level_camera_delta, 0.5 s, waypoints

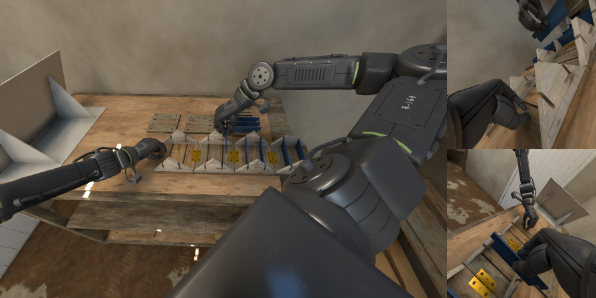R 7 392 391, 0 100 -6, -100 -1 -9, 0, tips 13 31 105, 18 43 106, 4 43 104, -11 40 103, -23 41 91. L -222 491 381, 22 91 36, -48 42 -77, 0, tips 13 -30 104, 13 -49 105, 5 -37 62, -8 -34 56, -18 -33 50. Base. Head -44 50. Camera 527, 0 77 64, 100 0 0

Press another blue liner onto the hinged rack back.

R496528490499492500500t500512496i499495497m500500500r501498499l500500500 L499504500500500500513t497512502i500500500m499500500r500500500l500500500 B500500500 E502500
